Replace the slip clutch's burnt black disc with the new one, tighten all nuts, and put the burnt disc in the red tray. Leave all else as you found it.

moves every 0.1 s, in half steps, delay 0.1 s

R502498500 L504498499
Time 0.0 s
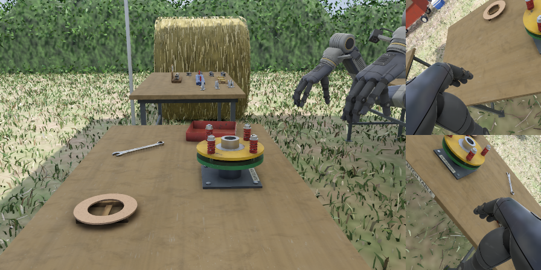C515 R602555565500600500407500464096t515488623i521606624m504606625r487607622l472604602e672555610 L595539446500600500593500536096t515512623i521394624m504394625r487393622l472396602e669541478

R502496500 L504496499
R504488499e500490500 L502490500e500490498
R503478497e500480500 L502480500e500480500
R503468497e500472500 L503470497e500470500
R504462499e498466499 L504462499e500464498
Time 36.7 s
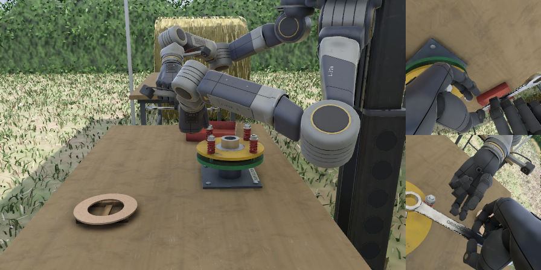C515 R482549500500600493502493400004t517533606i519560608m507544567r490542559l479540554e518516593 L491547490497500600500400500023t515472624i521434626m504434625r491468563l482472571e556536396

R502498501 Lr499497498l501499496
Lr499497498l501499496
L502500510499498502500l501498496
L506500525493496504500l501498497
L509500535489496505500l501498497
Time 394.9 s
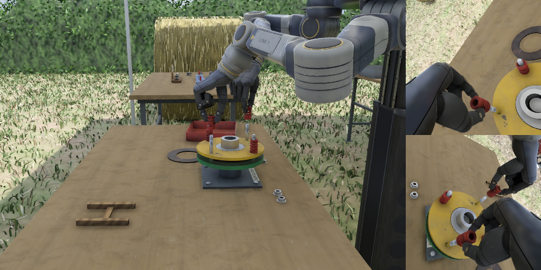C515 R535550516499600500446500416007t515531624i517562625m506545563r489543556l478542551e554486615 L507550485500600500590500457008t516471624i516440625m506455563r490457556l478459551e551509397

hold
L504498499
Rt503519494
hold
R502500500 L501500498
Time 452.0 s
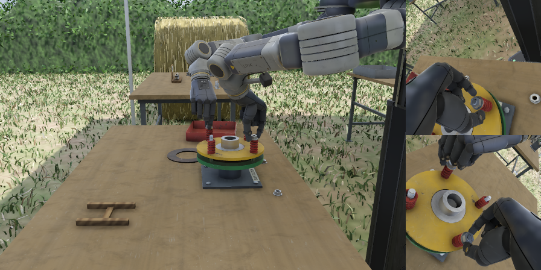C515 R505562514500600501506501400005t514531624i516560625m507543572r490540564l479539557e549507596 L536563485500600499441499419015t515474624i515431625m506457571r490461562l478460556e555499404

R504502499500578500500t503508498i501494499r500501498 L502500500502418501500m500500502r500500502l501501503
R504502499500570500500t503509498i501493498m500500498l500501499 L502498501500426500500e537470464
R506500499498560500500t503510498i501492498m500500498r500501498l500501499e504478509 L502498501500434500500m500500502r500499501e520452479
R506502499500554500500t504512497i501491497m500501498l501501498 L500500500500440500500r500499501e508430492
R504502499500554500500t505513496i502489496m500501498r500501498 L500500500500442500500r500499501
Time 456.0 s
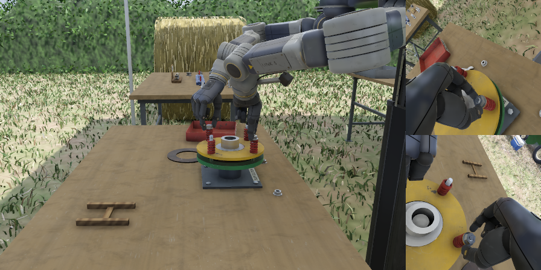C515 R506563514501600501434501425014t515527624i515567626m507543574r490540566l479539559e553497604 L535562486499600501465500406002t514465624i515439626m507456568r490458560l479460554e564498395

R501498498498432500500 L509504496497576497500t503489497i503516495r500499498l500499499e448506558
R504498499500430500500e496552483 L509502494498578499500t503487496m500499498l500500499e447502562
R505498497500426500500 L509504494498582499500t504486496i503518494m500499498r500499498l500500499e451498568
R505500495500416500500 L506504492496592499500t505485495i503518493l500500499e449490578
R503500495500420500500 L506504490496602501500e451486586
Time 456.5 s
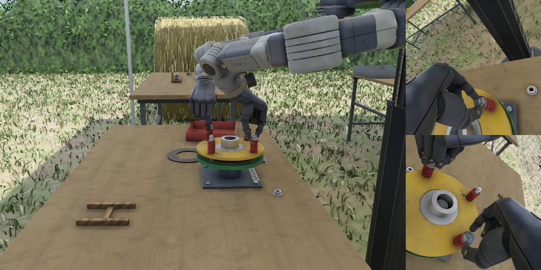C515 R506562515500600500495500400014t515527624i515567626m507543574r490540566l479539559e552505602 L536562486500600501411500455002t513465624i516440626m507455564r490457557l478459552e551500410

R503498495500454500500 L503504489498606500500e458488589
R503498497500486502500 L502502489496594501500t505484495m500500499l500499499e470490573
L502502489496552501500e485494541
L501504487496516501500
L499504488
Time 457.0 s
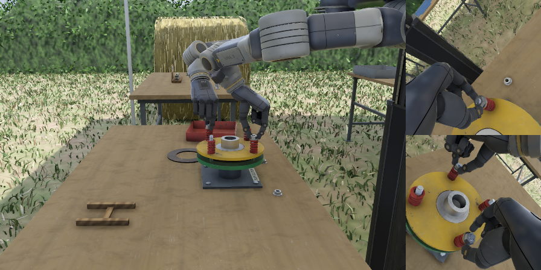C515 R506562515500600499524499403014t515527624i515567626m507543574r490540566l479539559e548507595 L537562487500600501403500525002t514465624i516440625m507455563r490457556l478458551e542496429

hold
hold
hold
R499500496
hold
hold
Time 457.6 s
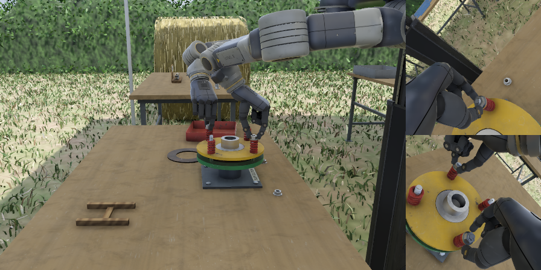C515 R506562514500600500524500403014t515527624i515567626m507543574r490540566l479539559e548507595 L537562487500600501403500525002t514465624i516440625m507455563r490457556l478458551e542496429

R501498496500510500500t500501500i500498500
R501498498500522500500t500504500i500494500
R501500498500526500500
R501500498500526500500t500504500i500494500
R501500498502526500500t500499500i500497499
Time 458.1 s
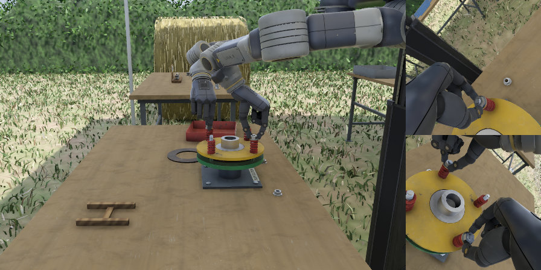C515 R505562514500600499508499400009t515529624i515563626m507543574r490540566l479539559e549507597 L537562487500600501403500525002t514465624i516440625m507455563r490457556l478458551e542496429

R501500496502526500500t500506498i501492497m500500499r500500499 Lt506484495i503517494m500500499r499499499
R501500498500522500500t501506498m500500498r500500498l500500498
R501500498500520500500t501507498m500500497r500500497
R501500498500538500500m500500497l500500497e509478518
R501500498502558501500t501505499m500500497r500501498
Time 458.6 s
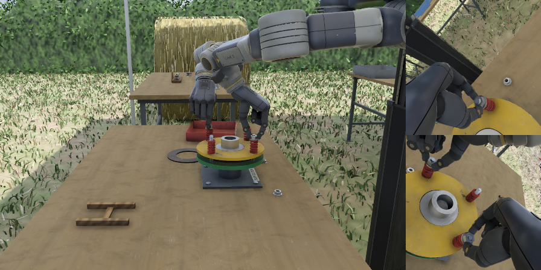C515 R505562514501600500484500401005t515531623i516560625m507543572r490540563l478539557e552506601 L537562487500600501403500525002t514465624i516440625m507455563r490456556l478458551e542496429

R501500498500568502500i501495499l501501498
R503500497500568500500t502505499r500501499e507490511
R503502497500566498500e504524499
R501502496500570500500
R501502496502576500500
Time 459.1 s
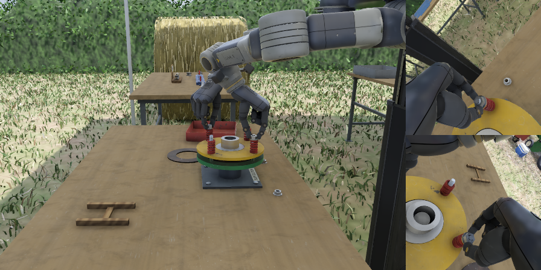C515 R506562514500600500429500429005t514532623i516560625m507543569r490541561l479540555e554501605 L537562487500600501403500525002t514465624i516440625m507455562r490456556l478458551e542496429

R501500496500580500500
R501500496500588500500
R501502496502596500500t503507498i501494498m500500499r500500499e459528426
R501500494502598500500t503508498i500493498l500500499
R501500494502588500500t504510498i501492498m500501498r500500498
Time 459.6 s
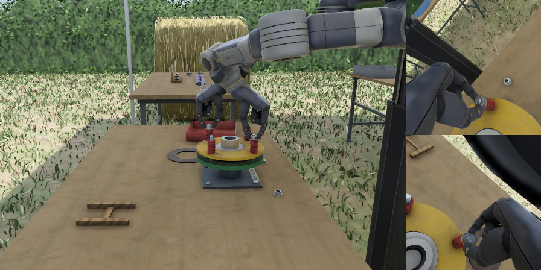C515 R505562515500600499400500503005t514531624i516559625m507543569r490541561l479540555e547509593 L537562487500600501403500525002t514465624i516440625m507455562r490456556l478458551e542496429

R502500493502552500500t504512497i501492498m500501498l500500499
R502500493502518500500t504514496i501491497m500501498r500501498l500500499
Rt505514496i502488496m500500498l500501499
Rt505515496i502487496m500500498r500501498l500501498
Rt505516495i502486495m500500498
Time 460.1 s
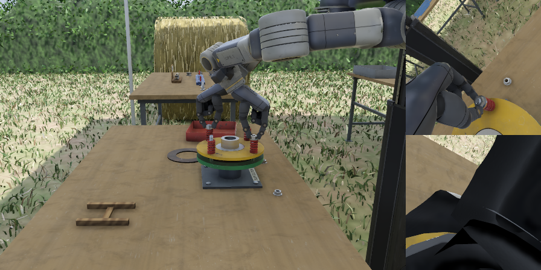C515 R506562515499600500406500535005t514532624i516559625m507544565r490542558l478541553e543512582 L537562487500600501403500525002t514465624i516440625m507455562r490456556l478458551e542496429

hold
Rt506517495m500500498r499501498l500500499
hold
hold
hold
hold
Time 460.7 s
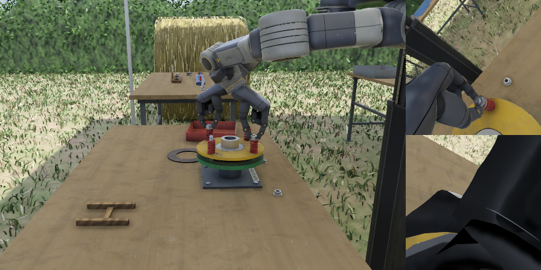C515 R506562514499600500406499535005t514532624i516559625m507545563r489543556l478541551e543512582 L537562487500600501403500525002t514465624i516440625m507455562r490456556l478458551e542496429

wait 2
Rt503509498i501493498 Lt503492498i501509498
Rt500501500i500499500 L499502488t501500500i500501500
Rt500499500i500501500 Lt500501500i500499500
R501502496t501498500i500503500 Lt501502500i500498500
Rt501497500i500504500 Lt501503499i500497499
Rt501496500i499506500m500500502r500499502l500500501 Lt502507500i500494499m500500502r500501502l500501501
Rt501496500i499506500m500497504r500500504l501499504 Lt501511500i500491499m500503504r500502506l501502505
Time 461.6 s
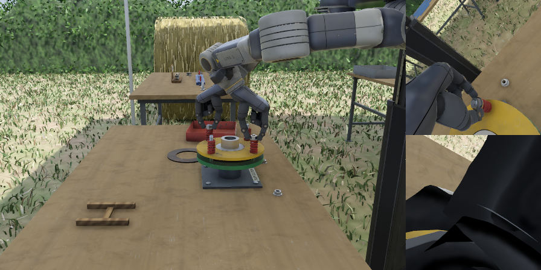C515 R505563513500600500406500535011t514528624i516563625m507545563r489543556l478541551e543512582 L536563485500600500403500525009t514469624i515435626m507455563r490457556l478458551e542496429

Rt501499500i500503500m500499507r500499504l500499503 Lt501508500i500493500m500501506r500501504l500501503
Ri500501500m500500504r501497504l501498505 Lt500503500i500498500m499500506r501503504l501501505
Rm500500503r500498504l500500503 Lm499500506r500502504l501501504
R502498500500496500500m499500502r500498503l500500503e499492504 Lm500500505r500501505
R502498500500490500500r500500502l501500502 Lm500500502
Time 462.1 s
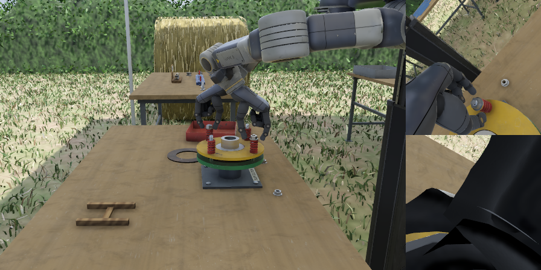C515 R505563514500600500406500535014t515526624i515567625m507543570r490540563l478540557e543512582 L536563485500600500403500525020t515478624i515428625m506457571r490460563l479461558e542496429

R502500500500468500500m500500502r500500502l501500501 L503484497500494500500m500499502l500500501
R502500500500434500500m500500502l501500501e523484562 L505458495500482500500
R502498501498412500500m500500502r500500502l500499501 L506454490500460500500m500500501
R504498501498406500500m500500502e540474579 L508472484500436500500e529492440
R504498499500410500500m500501502 L509490477500426500500e535498426
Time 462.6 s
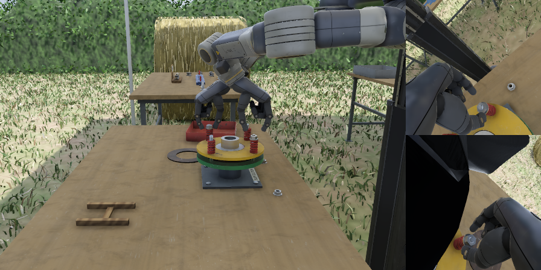C515 R505563514500600500402500482014t515526624i515567625m506543572r490540566l479539559e548509594 L537556484500600500400500503020t515478624i515428625m506456574r490460566l478461559e544494424

R502498500500416500500e523458544 L507498478500430500500e540506428
R502500500498422499500 L507500480502434500500e544512434
R500498500498428499500 L508500482502438500500e543504440
R500498500498432500500 L508500484500442500500
R500496500498434500500 L508498484500444500500
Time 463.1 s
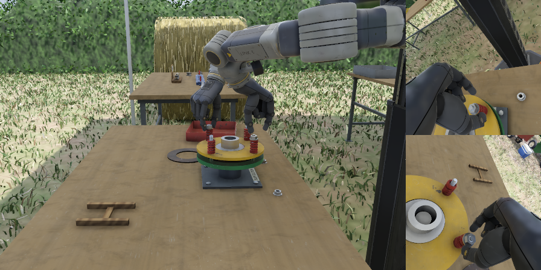C515 R506563514501600501441501419014t515526624i515567625m506543574r490540566l478539560e553499605 L539555478500600500419500442020t515478624i515428625m506457574r490460566l478461559e555495404

R502498500498430500500 L506498484500440500500e553500448
R504500499498424500500 L508500484500436500500e556494451
R502500500500418500500 L509500479500432500500e566490449
R502500500500410500500 L509500477500424500500e573486451
R503498497498430500500 L509498477500420500500e577474452
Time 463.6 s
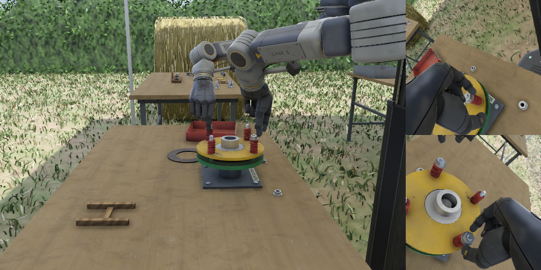C515 R505563514501600500508500400014t515526624i515567625m506543574r490540566l478539560e551506599 L540555473500600500468500405020t515478624i515428625m506457574r490460566l478461559e571494389

R504498499498468500500 L509498477500418500500e573466464
L510498481500420500500e565450472
L510498483500424500500e548430486
L508500484500428500500e531420499
L509500486500434500500e524456498
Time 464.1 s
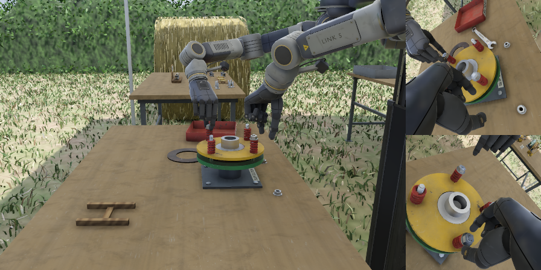C515 R506562514501600499531499405014t515526624i515567625m506543574r490540566l478539560e547507593 L542555467500600499541499409020t515478624i515428625m506457574r490460566l478461559e589481381

R500500500 L509500486500440500500e530524487
L509508486500438500500e530580480
Re500504498 L509520486500432500500e519606487
L513538493500436502500
L517570504499454502500
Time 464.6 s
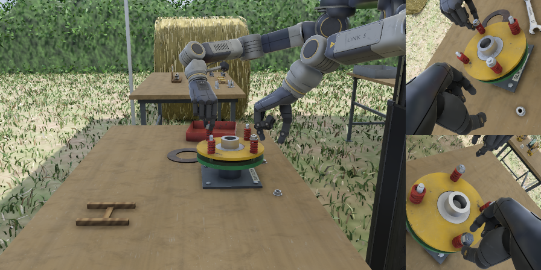C515 R505562514501600499531499405014t515526624i515567625m506543574r490540566l478539560e547508593 L545559463501600500586499449020t515478624i515428625m506457574r490460566l478461559e597489378

L523598517498472500500
L525608525498484500500e508612531
L522602523498492500500e511586530
L521584518498494500500e514564525
L515558513
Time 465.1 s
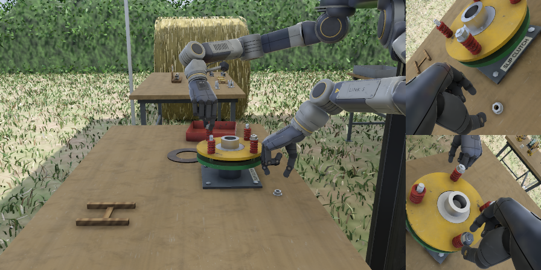C515 R505563514501600499531499405014t515526624i515567625m506543574r490540566l478539560e547508593 L550585468501600500595499468020t515478624i515428625m506457574r490460566l478461559e600521384

L508526506
L502506501
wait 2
L502498501
hold
R503498503
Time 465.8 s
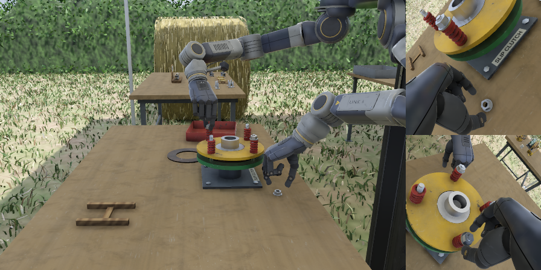C515 R505562514501600499531499405014t515526624i515567625m506543574r490540566l478539560e547508593 L552590469501600500595499469020t515478624i515428625m506457574r490460566l478461559e602527386

hold
R503500503
hold
hold
R502496500502498500500t500502500i500497500
